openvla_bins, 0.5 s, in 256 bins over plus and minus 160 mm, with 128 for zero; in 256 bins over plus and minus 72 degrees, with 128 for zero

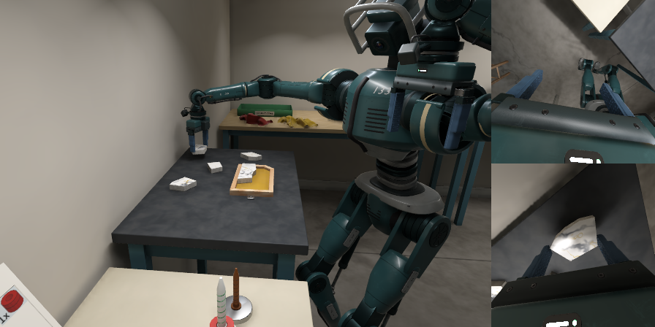R -198 -74 1347, -1 94 34, 43 -31 85, 87. L 310 -55 559, -1 94 34, -37 -32 87, 110. Base. Camera 444, 1 -94 -34

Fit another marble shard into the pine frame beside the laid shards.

193 141 59 128 129 128 191 128 128 128 128 128 128 255 128 128 128
